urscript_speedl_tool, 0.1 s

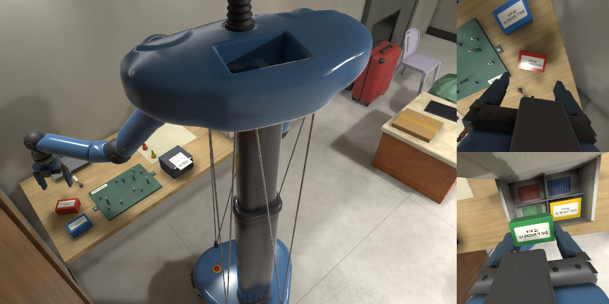R -11 1033 1337, -8 99 9, 74 0 67, 85. L -751 1028 885, 1 99 -12, -99 0 -11, 94. Base. Camera 2049, -3 70 71, 100 4 0

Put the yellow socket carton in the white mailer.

speedl(in_tool([0.011, 0.004, 0.032, 0.06, -0.06, 0.10]), a=5) # right
rq_move(30) # right
speedl(in_tool([0.000, 0.000, 0.000, 0.00, 0.00, 0.00]), a=5) # left
rq_move(1) # left
set_base([0.000, 0.000, 0.00])
